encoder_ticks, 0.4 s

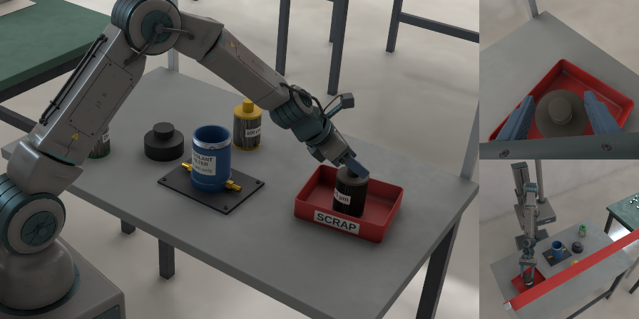R joints 2 37 -16 97 -52 3 -112, 721 -202 127, 63 -34 -70, -47 -88 0, 60. Torso joints 462. Camera -358 -928 959, 59 59 -55, 72 -69 4
2070,2471,1865,3156,1455,2087,778,60,462

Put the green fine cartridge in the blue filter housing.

2136,2396,1977,3176,1459,2162,724,75,462
